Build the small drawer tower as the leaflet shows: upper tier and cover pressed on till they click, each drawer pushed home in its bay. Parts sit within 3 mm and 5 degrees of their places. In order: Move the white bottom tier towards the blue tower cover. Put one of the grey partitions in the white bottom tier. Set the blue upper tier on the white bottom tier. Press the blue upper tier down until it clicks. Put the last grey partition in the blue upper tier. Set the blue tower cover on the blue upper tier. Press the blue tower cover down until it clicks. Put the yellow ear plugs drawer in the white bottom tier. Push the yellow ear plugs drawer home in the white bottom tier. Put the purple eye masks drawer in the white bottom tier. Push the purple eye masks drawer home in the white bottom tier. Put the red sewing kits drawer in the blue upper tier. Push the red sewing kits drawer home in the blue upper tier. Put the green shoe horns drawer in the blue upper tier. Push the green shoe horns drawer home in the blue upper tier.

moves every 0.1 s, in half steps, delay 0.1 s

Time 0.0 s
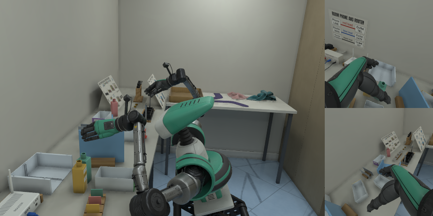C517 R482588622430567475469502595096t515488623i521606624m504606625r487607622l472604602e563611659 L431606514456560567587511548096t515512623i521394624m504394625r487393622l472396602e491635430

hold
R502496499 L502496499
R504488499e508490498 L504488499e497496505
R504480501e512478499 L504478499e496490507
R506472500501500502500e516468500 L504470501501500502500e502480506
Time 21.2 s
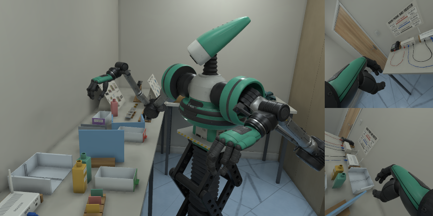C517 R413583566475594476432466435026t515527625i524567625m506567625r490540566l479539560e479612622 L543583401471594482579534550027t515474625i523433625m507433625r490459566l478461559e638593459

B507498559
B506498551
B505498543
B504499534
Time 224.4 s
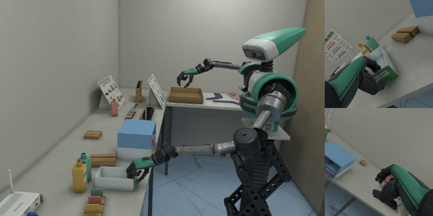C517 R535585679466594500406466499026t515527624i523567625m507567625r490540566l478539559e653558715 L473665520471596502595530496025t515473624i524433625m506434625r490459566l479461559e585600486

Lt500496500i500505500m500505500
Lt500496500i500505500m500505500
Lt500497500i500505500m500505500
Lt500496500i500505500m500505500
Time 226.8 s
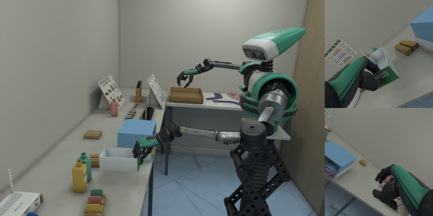C517 R535585679466594500406466499026t515527624i523567625m507567625r490540566l478539559e653557715 L479637526471596502595529493000t515462624i524449625m506448625r490458557l478459552e588589477

L550438558r499499499l500499499
L555448562500504500500
L556456564
L559462569500504500500
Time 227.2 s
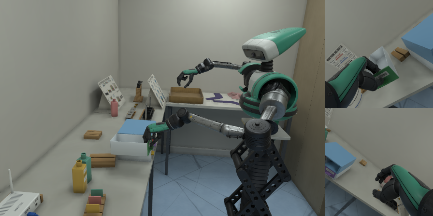C517 R535585679466594500406466499026t515527624i523567625m507567625r490540566l478539559e653557715 L491626538470596503595530491000t515462624i524449625m506448625r490457556l478458551e590587475

L562470572e495498503
L562474572500504500500
L562476572
L564482575501504498500
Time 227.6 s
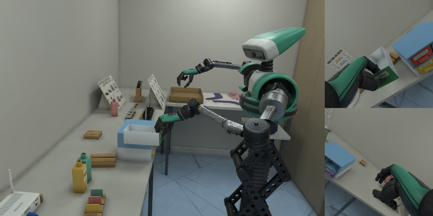C517 R535585679466594500406466499026t515527624i523567625m507567625r490540566l478539559e653557715 L507619555471596503595530488000t515462624i524449625m506448625r489457556l478458551e588588476

L566486575
L564486573500504500500
L564488573
L564492575500504500500e469526543
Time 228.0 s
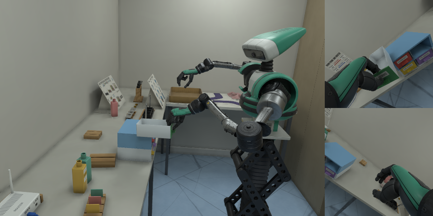C517 R535585679466594500406466499026t515527624i523567625m507567625r490540566l478539559e653557715 L519617569471596504595529486000t515462624i524449625m506448625r489457556l478458551e583593483

L566494575e465526548
L566494573500504500500
L563496570
L556496564500502500500
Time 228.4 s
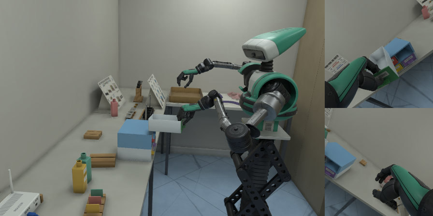C517 R535585679466594500406466499026t515527624i523567625m507567625r490540566l478539559e653557715 L534616584471596505594529484000t515462624i524449625m506448625r489457556l478458551e577599495

L544498550500502500500
L530498534500502500500
L515498515
Lt504481492
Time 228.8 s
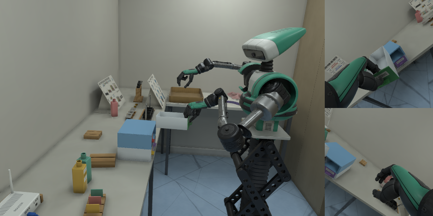C517 R535585680466594500406466499026t515527624i523567625m507567625r490540566l478539559e653557715 L541615592471596505594529483000t515462624i524449625m506448625r489457556l478458551e574603504

hold
hold
L507506512
L516512525
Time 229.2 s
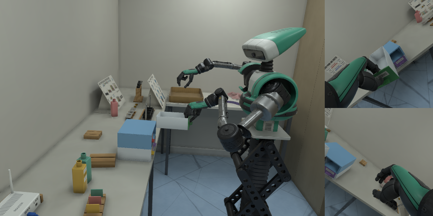C517 R535584679466594500406466499026t515527624i523567625m507567625r490540566l478539559e653557715 L542616594471596505594529483000t515462624i524449625m506448625r489457556l478458551e574603505

L526522541e491514539
L532532555e491518552
L524538561501500502500e494522558
L509544561e499522554
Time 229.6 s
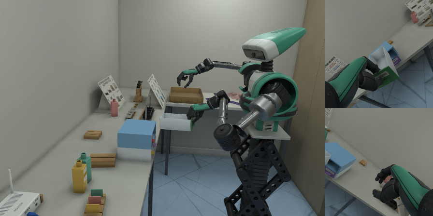C517 R535585680466594500406466499026t515527624i523567625m507567625r490540566l478539559e653557715 L547624605471595505594530483000t515462624i524449625m506448625r489457556l478458551e572607515

L494554550501498504500e503520540
L483560537501496504500e507514527
L483564524503496505500
L488560513503498505500
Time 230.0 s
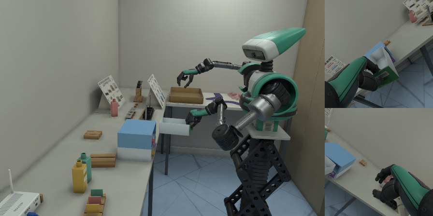C517 R535584680466594500406466499026t515527624i523567625m507567625r490540566l478539559e653557715 L544635612468595505594532486000t515462624i524449625m506448625r489457556l478458551e574611522

L494548505
L496530501501498502500
L498516499
hold
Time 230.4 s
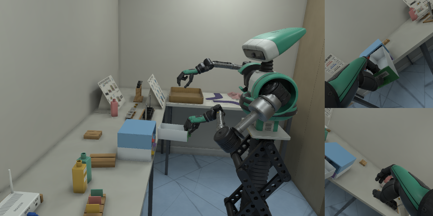C517 R535585679466594500406466499026t515527624i523567625m507567625r490540566l478539559e653557715 L543643613467594505593533487000t515462624i524449625m506448625r489457556l478458551e576613522

hold
hold
hold
L496498499
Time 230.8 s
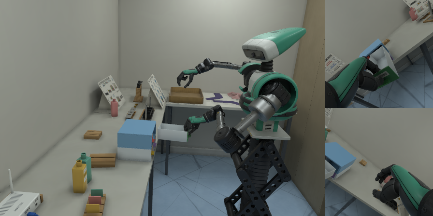C517 R535585679466594500406466499026t515527624i523567625m507567625r490540566l478539559e653557715 L543643613467594505593533487000t515462624i524449625m506448625r489457556l478458551e576613522

L490500499
L484500499
L480500498
L480500498
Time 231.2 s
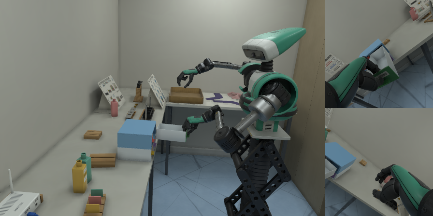C517 R535585679466594500406466499026t515527624i523567625m507567625r490540566l478539559e653557715 L540643613467594505593533487000t515462624i524449625m506448625r489457556l478458551e575613522

L482500499
L485498496
L485498496e493490494
L484498497e492490498
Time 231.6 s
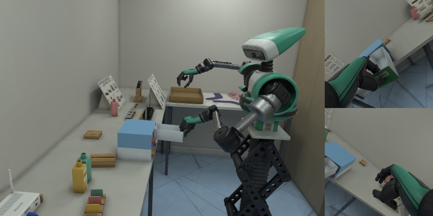C517 R535584679466594500406466499026t515527624i523567625m507567625r490540566l478539559e653557715 L536643613467594505593533487000t515462624i524449625m506448625r489457556l478458551e574612521

L480498503
L473500509500496500500
L466498515500494500500
L459498519499492502500
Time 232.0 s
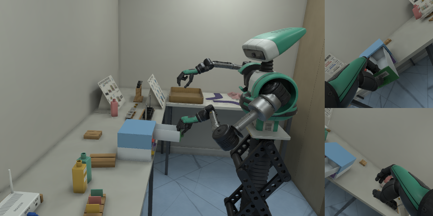C517 R535585679466594500406466499026t515527624i523567625m507567625r490540566l478539559e653557715 L529643615467594504594533490000t515462624i524449625m506448625r489457556l478458551e573611524

L451498519499492502500
L444498519502492501500
L439498518502492501500e484484533
L437498515501494502500e482482532
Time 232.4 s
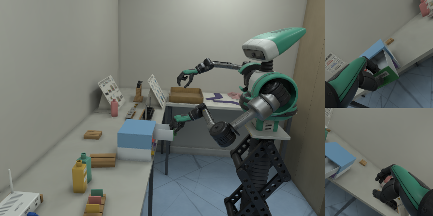C517 R535585679466594500406466499026t515527624i523567625m507567625r490540566l478539559e653557715 L519643619467594502594533495000t515462624i524449625m506448625r489457556l478458551e571609531

L438498513499494502500e487484530
L450500508e491488524
L463498506
L479500502
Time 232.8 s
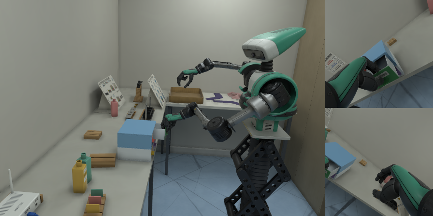C517 R535585679466594500406466499026t515527624i523567625m507567625r490540566l478539559e653557715 L507644621467594501594533498000t515462624i524449625m506448625r489457556l478458551e568606537

L491500502
L498498499
hold
L500498500
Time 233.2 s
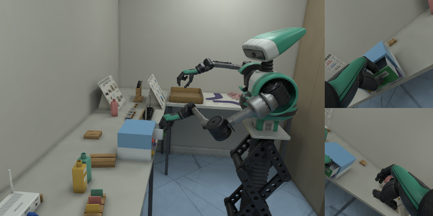C517 R535585679466594500406466499026t515527624i523567625m507567625r490540566l478539559e653557715 L506644621467594501594533498000t515462624i524449625m506448625r489457556l478458551e568606537

hold
Lt502485495i497508497m499507497
Lt501495499i499503499m500502499
Lt500501500i501500500m500499500
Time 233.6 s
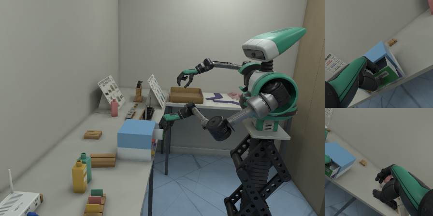C517 R535585679466594500406466499026t515527624i523567625m507567625r490540566l478539559e653557715 L506644621467594501594533498000t515463624i524449626m506448625r489457556l478458551e568606537

Lt500501500i501499500
Lt500501500i500498500m500498500
Lt500501500i500498500m500498500
Lt500505500i500493500m500493500r500501501l500501501
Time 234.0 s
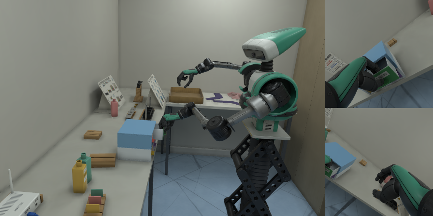C517 R535585679466594500406466499026t515527624i523567625m507567625r490540566l478539559e653557715 L506644622466594501594534498004t515465624i524447626m506446625r489457556l478458551e568606537

Lt500508500i500489500m500490500r501503503l501502504
Lt500506500r500502506l500501503
Lt500502500i499495500l501502505
Lr500500503l500500503
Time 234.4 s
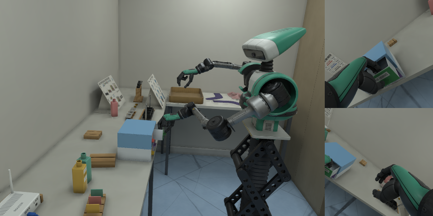C517 R535585679466594500406466499026t515527624i523567625m507567625r490540566l478539559e653557715 L506644621466594501594534498021t515472624i524436626m506436625r490460561l478460555e568606537

Lr500500502l500500503
Lr500500502l500500502
L500498500r500500502
Lr500500502
Lr500500502l501500501
L500496500
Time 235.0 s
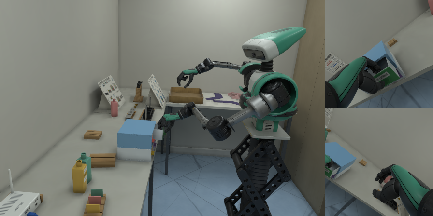C517 R535585679466594500406466499026t515527624i523567625m507567625r490540566l478539559e653557715 L506643621466594501594534498020t515471624i524436626m506436625r490460565l478460558e568606537

L500486500
L500472500500498500500l500501501
L502456499502498501500
L505448497503498505500
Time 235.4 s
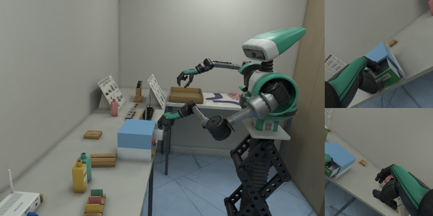C517 R535585679466594500406466499026t515527624i523567625m507567625r490540566l478539559e653557715 L506639621466594501594534498020t515471624i524436626m506436625r490460566l479461560e567604537

L510456495507494512500
L515470492510490517500
L520486489512486524500e505510489
L522494488513484529500
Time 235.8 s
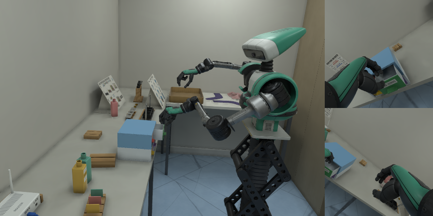C517 R535585679466594500406466499026t515527624i523567625m507567625r490540566l478539559e653557715 L508631620457590505590543506020t515471624i524436626m506436625r490460566l478461560e568605535

L522500488514484529500
L522500490515486527500
L522502490514486529500
L522506490514484529500
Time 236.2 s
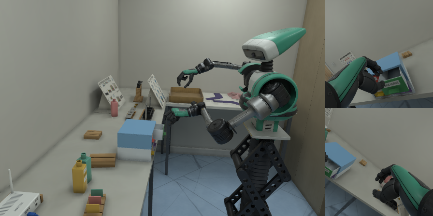C517 R535584679466594500406466499026t515527624i523567625m507567625r490540566l478539559e653558715 L512630618438578509578559521020t515471624i524436626m506436625r490460566l478461560e571610534

L520508489514484529500
L517512490513486527500
L515524492512488522500
L512538493510490517500e515514513
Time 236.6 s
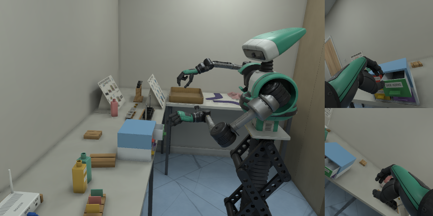C517 R535585679466594500406466499026t515527624i523567625m507567625r490540566l478539559e653558715 L516632615422561509560571538020t515471624i524436626m506436625r490460566l478461560e575614536

L508554494e515512513
L502562494501498504500e516514511
L490556497e511510512
L477542500
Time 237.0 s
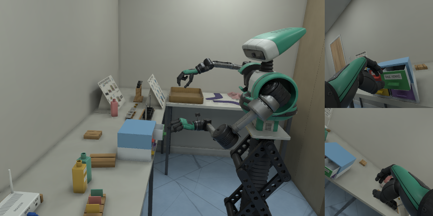C517 R535585679466594500406466499026t515527624i523567625m507567625r490540566l478539559e653558715 L516645614418557508555573541020t515471624i524436626m506436625r490460566l478461560e578617538

L460520503
L446506505
L441500510
L445500511i500499500
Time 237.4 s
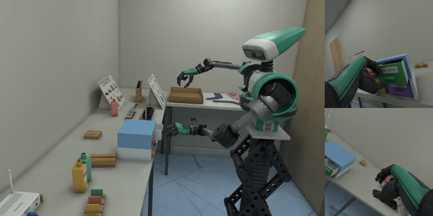C517 R535584679466594500406466499026t515527624i523567625m507567625r490540566l478539559e653558715 L507647615418557508555573541020t515471624i523436626m506436625r490460566l478461560e577615543

L455498510
L467496507
L478498504
L487500501
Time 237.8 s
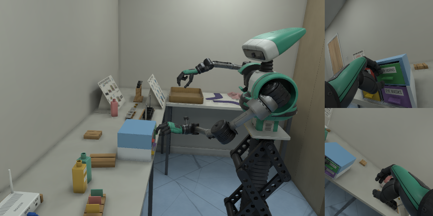C517 R535585679466594500406466499026t515527624i523567625m507567625r490540566l478539559e653558715 L497647617418557508555573541021t515471624i523436625m506436625r490460566l478461560e576613547

hold
hold
hold
L508498500
L521496498t500503500i501495500m500497500
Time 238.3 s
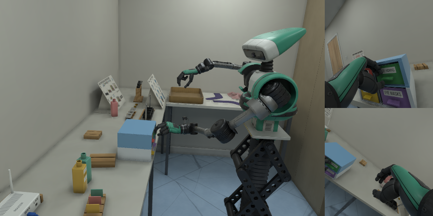C517 R535585679466594500406466499026t515527624i523567625m507567625r490540566l478539559e653558715 L498647618419557508555573541020t515471624i523436625m506436625r490460566l478461560e576613547

L542492493499500498500t500508500i500491500m500491500e499504475
L552488486499502496500t500509500i500491500m500490500
L548480470498506491500
L539472453494512486500
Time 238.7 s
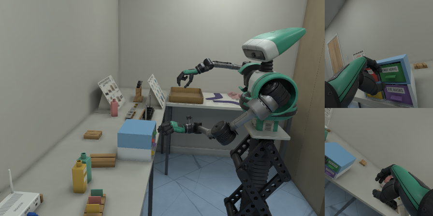C517 R535585680466594500406466499026t515527624i523567625m507567625r490540566l478539559e653558715 L506645615420560509558572539037t515479624i524427625m506427625r490460566l478461560e576614538

L523460434491516481500
L513450420490518478500e488466382
L508446415488520476500e491454379
L506444414488520476500e500446384
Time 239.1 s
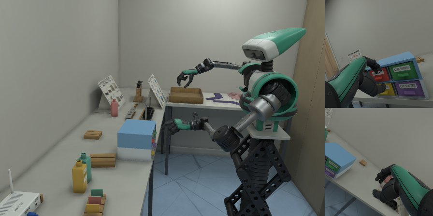C517 R535584679466594500406466499026t515527624i523567625m507567625r490540566l478539559e653557715 L512635598433573514574563524040t515480624i524426625m506425625r490460566l478461560e574608513

L507444412488518478500e511442391
L509444413487518480500e519438397
L510444415487516482500e526434403
L510444415488514484500e532430409
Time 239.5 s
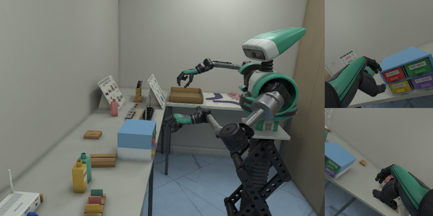C517 R535585679466594500406466499026t515527624i523567625m507567625r490540566l478539559e653557715 L513625582445582514584554510040t515480624i524426625m506425625r490460566l478461560e577595491

L508444415489514487500
L508448415489514487500
L510446415489512487500
L510446415491510489500
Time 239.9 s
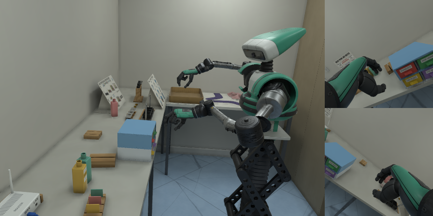C517 R535585679466594500406466499026t515527624i523567625m507567625r490540566l478539559e653558715 L515614564455589512589545497040t515480624i524426625m506425625r490460566l478461560e588580473

L510446415491508489500
L510446413492508491500
L510446413494508492500
L510446415493506494500
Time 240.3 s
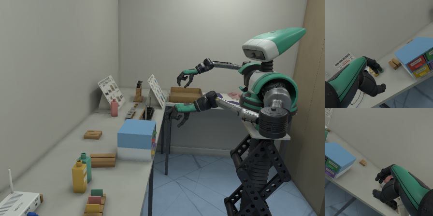C517 R535585679466594500406466499026t515527624i523567625m507567625r490540566l478539559e653558715 L518601543463592509592538487040t515480624i524426625m506425625r490460566l478461560e605566463

L512448416495504494500
L512448416497504495500
L511450418
L510454424499502498500
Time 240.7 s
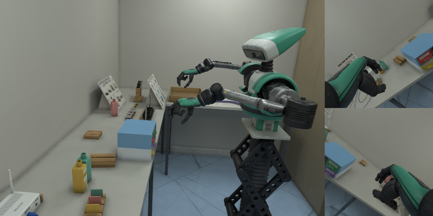C517 R535585679466594500406466499026t515527624i523567625m507567625r490540566l478539559e653558715 L520591527465594507592535483040t515480624i524426625m506425625r490460566l478461560e623557460

L508466444e546488501
L504478464
L501490482
hold
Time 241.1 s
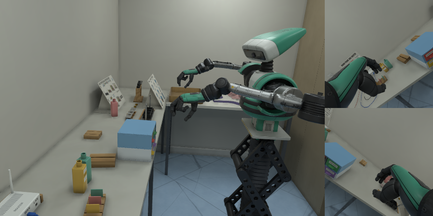C517 R536585679466594500406466499026t515527624i523567625m507567625r490540566l478539559e653558715 L521585516466594507592535483040t515480624i524426625m506425625r490460566l478461560e630555460

hold
hold
hold
hold
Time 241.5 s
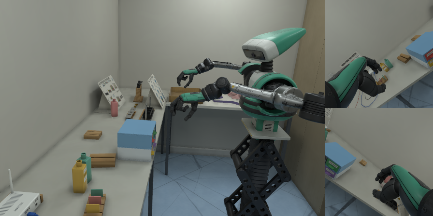C517 R535585679466594500406466499026t515527624i523567625m507567625r490540566l478539559e653558715 L521585515466594507592534483040t515480624i524426625m506425625r490460566l478461560e630555460

hold
hold
L500498500
hold
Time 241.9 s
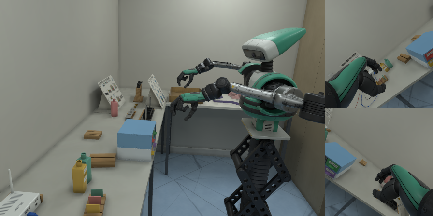C517 R535585679466594500406466499026t515527624i523567625m507567625r490540566l478539559e653558715 L521585515466594507592534483040t515480624i524426625m506425625r490460566l478461560e630555460

hold
hold
hold
hold
hold
hold
hold
L500500500
done
